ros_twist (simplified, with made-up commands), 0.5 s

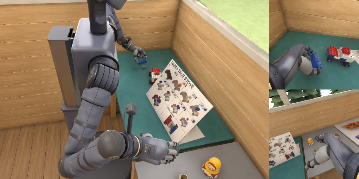R 259 -441 1143, 30 64 -71, 90 -43 0, 96, tips 15 -12 123, 21 106 124, 4 106 125, -13 107 122, -28 104 102. L 325 468 854, 30 -63 -72, -90 -43 0, 39, tips 15 -10 124, 15 -83 125, 6 -45 63, -10 -43 56, -22 -42 51. Base. Camera 113 -822 1723, 10 74 -67, 99 -9 5

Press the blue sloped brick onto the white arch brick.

right_twist: {linear: {x: 0.000, y: 0.000, z: 0.000}, angular: {x: 0.00, y: 0.00, z: 0.00}}
right_gripper: {position: 0.096}
right_thumb: {thumb_x: 0.000, thumb_y: 0.000, thumb_z: 0.000}
right_index: {index_x: 0.000, index_y: 0.000, index_z: 0.000}
right_middle: {middle_x: 0.000, middle_y: 0.000, middle_z: 0.000}
right_ring: {ring_x: 0.000, ring_y: 0.000, ring_z: 0.000}
right_little: {little_x: 0.000, little_y: 0.000, little_z: 0.000}
left_twist: {linear: {x: 0.111, y: 0.006, z: -0.008}, angular: {x: 0.01, y: 0.03, z: 0.68}}
left_gripper: {position: 0.024}
left_thumb: {thumb_x: 0.000, thumb_y: 0.000, thumb_z: 0.000}
left_index: {index_x: 0.000, index_y: 0.000, index_z: 0.000}
left_middle: {middle_x: 0.000, middle_y: 0.000, middle_z: 0.000}
left_ring: {ring_x: 0.000, ring_y: 0.000, ring_z: 0.000}
left_little: {little_x: 0.000, little_y: 0.000, little_z: 0.000}
cmd_vel: {linear: {x: 0.000, y: 0.000}, angular: {z: 0.000}}
